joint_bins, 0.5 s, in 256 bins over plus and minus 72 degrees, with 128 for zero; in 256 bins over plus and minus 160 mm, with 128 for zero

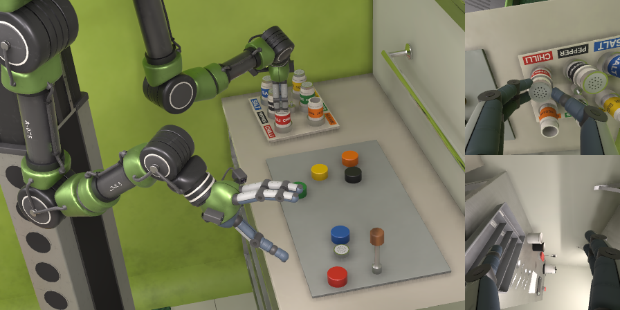R joints 9 -15 142 4 -88 -4, 532 -257 405, 98 -6 -20, 20 -2 98, 126, tips 0 -75 146, 12 74 147, -12 74 147. L joints 57 -2 97 -31 -67 -127, 272 609 99, 0 0 -100, -25 97 0, 27, tips 0 20 143, 12 -23 146, -12 -23 146. Torso joints 753. Base. Camera 836 -1209 1246, -31 76 -57, 95 31 -10

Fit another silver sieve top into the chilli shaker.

128 128 128 128 128 128 255 128 128 128 128 128 128 128 128 128 128 128 128 128 129 127 59 128 152 139 128 104 137 128 104 137 128 128 128 128
